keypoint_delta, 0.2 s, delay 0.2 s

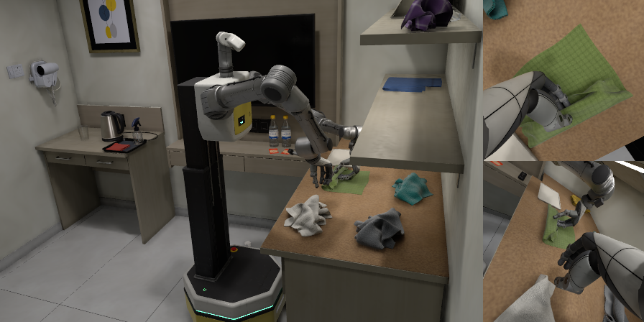R 288 783 1688, 0 100 0, 74 0 68, 25, tips 15 30 134, 25 71 136, 7 71 135, -11 71 131. L 424 855 1929, -73 61 30, -56 -79 23, 16, tips 16 -33 134, 25 -64 135, 7 -66 135, -12 -70 131. Base. Camera 887, -2 36 93, 100 7 0

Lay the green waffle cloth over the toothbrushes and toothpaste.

R500500500497500497504500503t500500500i500500500m500499500r500499500 L502496499495494502513515495t499506500i500490500m500491500r500495500 B500500500
